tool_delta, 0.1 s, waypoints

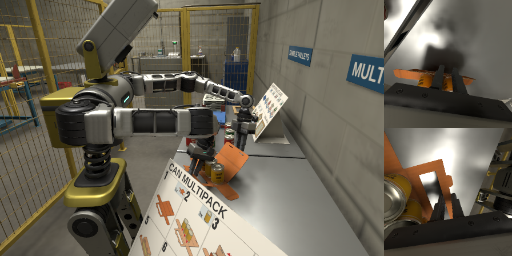R -5 526 807, -36 92 -16, -84 -40 -38, 17. L 205 462 904, -14 97 -21, 47 -13 -88, 20. Base. Camera 563, -1 37 93, 100 2 0

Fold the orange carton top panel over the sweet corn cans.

R499497490488499501494 L491500498502496499500
